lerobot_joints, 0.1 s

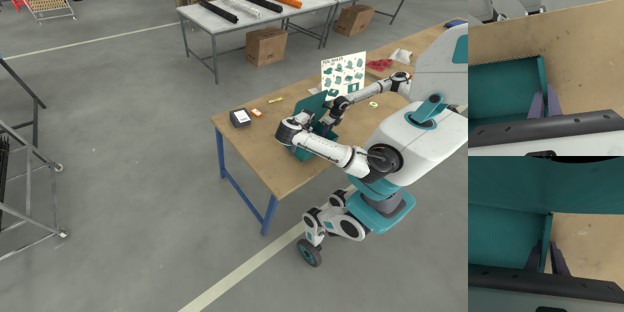R joints 89 34 -109 104 -96 71 -107, 428 -137 795, 0 0 -100, -3 -100 0, 23. L joints 98 32 -115 105 -89 68 -110, 431 139 820, 0 1 -100, 2 100 1, 9. Torso joints 338. Base. Camera -32 857 1721, 53 -33 -78, -53 -85 -1
{"right_j1.pos": 89.1, "right_j2.pos": 34.1, "right_j3.pos": -109.0, "right_j4.pos": 104.2, "right_j5.pos": -95.8, "right_j6.pos": 71.4, "right_j7.pos": -107.1, "right_grip.pos": 18, "left_j1.pos": 97.9, "left_j2.pos": 32.4, "left_j3.pos": -115.4, "left_j4.pos": 104.7, "left_j5.pos": -88.9, "left_j6.pos": 68.4, "left_j7.pos": -110.3, "left_grip.pos": 7, "t1.pos": 337.5, "forward.pos": 0.0, "left.pos": 0.0, "turn_left.pos": 0.0}

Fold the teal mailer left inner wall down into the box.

{"right_j1.pos": 88.9, "right_j2.pos": 33.2, "right_j3.pos": -109.1, "right_j4.pos": 103.6, "right_j5.pos": -95.7, "right_j6.pos": 71.6, "right_j7.pos": -106.8, "right_grip.pos": 18, "left_j1.pos": 97.8, "left_j2.pos": 32.6, "left_j3.pos": -115.2, "left_j4.pos": 104.7, "left_j5.pos": -88.6, "left_j6.pos": 68.0, "left_j7.pos": -110.2, "left_grip.pos": 6, "t1.pos": 337.2, "forward.pos": 0.0, "left.pos": 0.0, "turn_left.pos": 0.0}
